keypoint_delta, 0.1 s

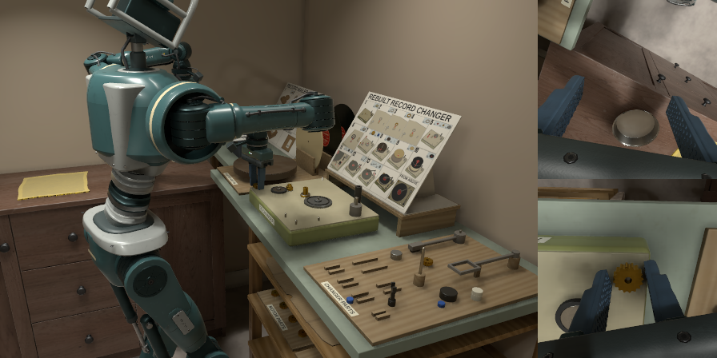R -31 511 1333, 0 100 0, -58 0 81, 33. L -295 331 1560, 0 100 0, -80 0 -60, 80. Base. Camera 583, 0 35 94, 100 -1 0

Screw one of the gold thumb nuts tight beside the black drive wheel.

R500501500506500512494500488 L500500500
